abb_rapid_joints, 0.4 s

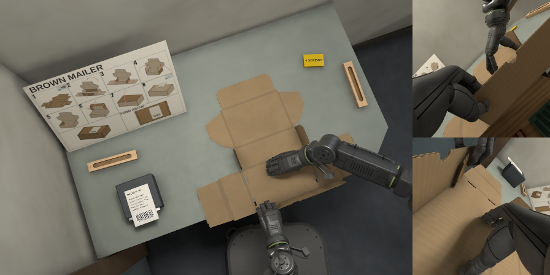R joints 45 19 -82 72 86 -47 -64, 417 30 763, 0 3 -100, -20 98 3, 81, tips 13 -9 103, 18 89 104, 3 89 105, -11 90 102, -24 88 86. L joints -31 22 -42 120 -63 -54 75, 287 100 806, 37 4 -93, -92 -9 -38, 5, tips 13 -32 101, 17 -50 104, 4 -51 103, -10 -51 102, -24 -53 92. Torso joints 798. Base. Camera 295 308 2092, 18 -2 -98, -9 -100 1
T_ROB_R: MoveAbsJ [44.7,18.7,-81.7,72.1,86.5,-47.4,-63.7], vmax, fine, tool0;
T_ROB_R: g_MoveTo 80.6;
T_ROB_R: Set_thumb [12.9,-9.0,102.9];
T_ROB_R: Set_index [17.7,89.3,104.1];
T_ROB_R: Set_middle [3.3,89.2,104.9];
T_ROB_R: Set_ring [-10.5,89.9,102.2];
T_ROB_R: Set_little [-23.7,87.9,85.7];
T_ROB_L: MoveAbsJ [-30.9,22.1,-42.0,119.9,-62.6,-54.4,75.0], vmax, fine, tool0;
T_ROB_L: g_MoveTo 5.2;
T_ROB_L: Set_thumb [12.6,-32.3,101.4];
T_ROB_L: Set_index [17.2,-49.7,103.9];
T_ROB_L: Set_middle [3.7,-50.6,103.3];
T_ROB_L: Set_ring [-10.5,-51.2,102.4];
T_ROB_L: Set_little [-23.5,-53.0,91.7];
Set_torso [798.5];
Set_base [0.0,0.0,0.0];

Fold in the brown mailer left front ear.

T_ROB_R: MoveAbsJ [44.7,18.1,-82.3,70.7,85.5,-47.3,-62.9], vmax, fine, tool0;
T_ROB_R: g_MoveTo 70.2;
T_ROB_R: Set_thumb [15.2,-5.9,103.1];
T_ROB_R: Set_index [17.8,89.0,104.3];
T_ROB_R: Set_middle [2.1,79.2,107.9];
T_ROB_R: Set_ring [-10.6,89.9,102.2];
T_ROB_L: MoveAbsJ [-31.0,21.6,-42.4,119.3,-63.5,-54.4,75.3], vmax, fine, tool0;
T_ROB_L: g_MoveTo 0.0;
T_ROB_L: Set_thumb [15.2,-49.0,94.0];
T_ROB_L: Set_index [17.2,-37.3,99.5];
T_ROB_L: Set_middle [3.7,-47.4,102.5];
T_ROB_L: Set_ring [-10.5,-49.6,102.3];
T_ROB_L: Set_little [-23.4,-50.9,91.7];
Set_torso [797.7];
Set_base [0.0,-0.1,0.0];
